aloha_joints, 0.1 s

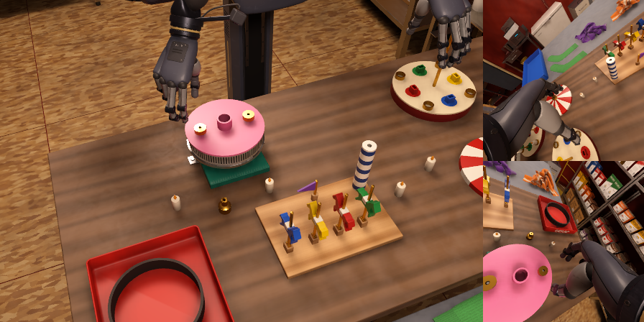R joints 127 70 -115 117 69 -90 84, 500 -380 160, 0 0 -100, 77 -64 0, 60, tips 15 9 124, 24 84 125, 6 85 126, -10 41 66, -21 39 59. L joints 96 26 -66 88 62 -98 54, 613 99 248, 0 0 -100, -100 0 0, 96, tips 15 12 123, 21 -106 124, 4 -106 125, -13 -107 122, -28 -104 102. Torso joints 618. Base. Camera 1233 -533 833, -61 22 -76, 36 93 -2
[1.684, 0.454, -1.151, 1.533, 1.089, -1.702, 0.944, 1.00, 0.015, 0.012, 0.123, 0.021, -0.106, 0.124, 0.004, -0.106, 0.125, -0.013, -0.107, 0.122, -0.028, -0.104, 0.102, 2.224, 1.226, -2.009, 2.048, 1.199, -1.569, 1.460, 0.62, 0.015, 0.009, 0.124, 0.024, 0.084, 0.125, 0.006, 0.085, 0.126, -0.010, 0.041, 0.066, -0.021, 0.039, 0.059, 0.618, 0.000, 0.000, 0.000]

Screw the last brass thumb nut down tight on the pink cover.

[1.684, 0.454, -1.151, 1.533, 1.088, -1.702, 0.944, 1.00, 0.015, 0.012, 0.123, 0.021, -0.106, 0.124, 0.004, -0.106, 0.125, -0.013, -0.107, 0.122, -0.028, -0.104, 0.102, 2.280, 1.356, -1.968, 2.065, 1.238, -1.528, 1.184, 0.62, 0.015, 0.009, 0.124, 0.024, 0.084, 0.125, 0.006, 0.085, 0.126, -0.010, 0.040, 0.066, -0.021, 0.039, 0.059, 0.618, 0.000, 0.000, 0.000]
